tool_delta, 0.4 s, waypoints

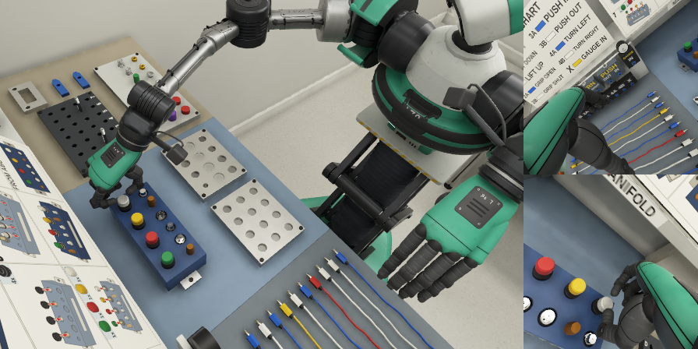R -197 646 386, 0 100 2, -74 1 -67, 11, tips 18 28 106, 18 65 108, 7 45 63, -11 43 56, -22 42 51. L 268 431 208, 0 100 0, 74 0 67, 96, tips 15 12 123, 21 -106 124, 4 -106 125, -13 -107 122, -28 -104 102. Base. Camera 727, 11 80 59, 99 -13 0

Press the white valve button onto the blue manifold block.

R491458431500500500520t498486503i498515501m500498509r500499506l501498505 L500501500 B500500500
